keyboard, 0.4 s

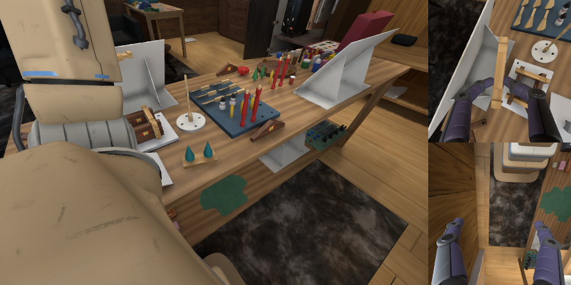R 372 233 -40, 0 100 0, -57 0 82, 126, tips 0 -74 146, 0 74 147. L -333 179 531, 15 85 50, 83 17 -53, 14, tips 0 14 146, 0 -16 146. Base. Head 55 45. Camera 444, 0 71 70, 100 0 0

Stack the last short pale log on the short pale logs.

R> a1 L> a1 x14 B -84 -4 0.2
